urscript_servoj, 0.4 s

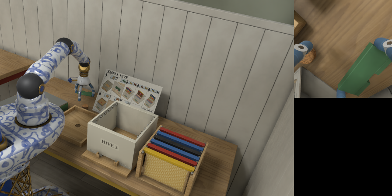R joints -22 70 -1 60 2 52 -3, 609 218 782, -3 -1 -100, 92 40 -3, 117, tips 0 -64 148, 60 29 147, -61 30 146. Torso joints 573. Base. Camera -560 -905 1714, 77 41 -49, 53 -84 14
servoj([-0.3873, 1.2203, -0.0250, 1.0550, 0.0384, 0.9000, -0.0542])
rq_move(45)
set_thumb([0.000, -0.064, 0.148])
set_index([0.060, 0.029, 0.147])
set_middle([-0.061, 0.030, 0.146])
set_torso([0.573])
set_base([0.000, 0.000, 0.0000])

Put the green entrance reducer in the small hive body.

servoj([-0.3885, 1.1281, -0.0277, 1.1026, 0.0395, 0.9434, -0.0424])
rq_move(72)
set_index([0.048, 0.027, 0.148])
set_middle([-0.047, 0.027, 0.148])
